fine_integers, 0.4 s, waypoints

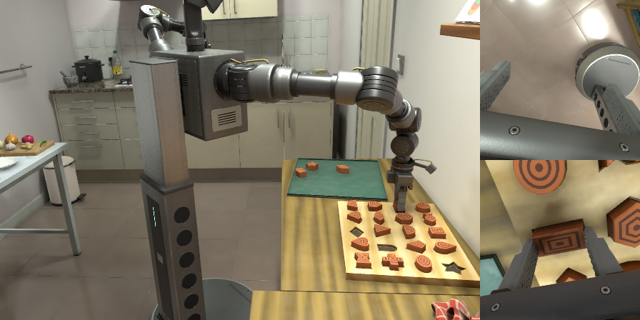R 457 -561 824, 0 0 -100, -71 -70 0, 54. L 371 517 1097, 0 0 -100, 0 -100 0, 110. Base. Camera -652 -1256 1433, 53 78 -34, 81 -58 -5
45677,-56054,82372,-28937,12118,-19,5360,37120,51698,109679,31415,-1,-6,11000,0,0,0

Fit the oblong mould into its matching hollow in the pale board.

45649,-56050,82388,-28936,12117,-22,6460,37111,51726,109671,31415,0,-2,11000,24,0,-1
